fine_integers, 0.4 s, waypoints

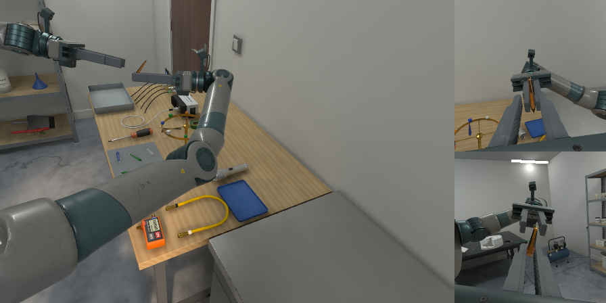R 590 158 399, -72 70 2, 67 69 -27, 13. L 562 201 435, 68 -71 -17, -66 -70 27, 30. Base. Camera 138 -559 726, 65 49 -58, 65 -75 10
59008,15826,39862,-7822,-13594,-3961,1303,56173,20066,43489,19325,-5226,14439,2977,0,0,0

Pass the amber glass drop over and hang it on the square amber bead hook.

67929,10895,29431,-11779,-14461,-6285,1155,54181,28492,33549,23556,-4894,11880,2978,0,-9,-1
